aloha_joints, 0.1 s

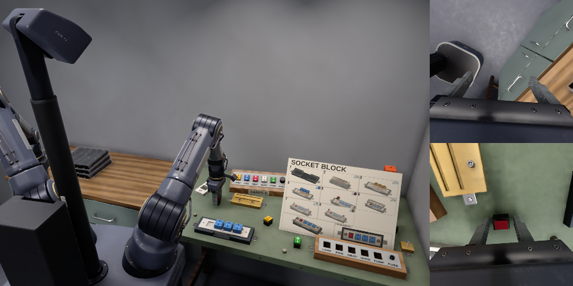R joints 1 62 -10 74 -16 43 105, 573 -238 23, 0 0 -100, -99 16 0, 47. L joints 32 15 -9 107 -17 47 -97, 331 471 180, 0 0 -100, 92 40 0, 110. Torso joints 576. Base. Camera -561 -511 877, 88 21 -43, 22 -97 -3
[0.564, 0.260, -0.162, 1.860, -0.301, 0.817, -1.696, 1.00, 0.015, 1.083, -0.180, 1.294, -0.280, 0.756, 1.833, 0.43, 0.576, 0.000, 0.000, 0.000]

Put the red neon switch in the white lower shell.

[0.565, 0.260, -0.162, 1.859, -0.301, 0.817, -1.696, 1.00, 0.010, 1.082, -0.184, 1.298, -0.282, 0.752, 1.838, 0.19, 0.576, 0.000, 0.000, 0.000]
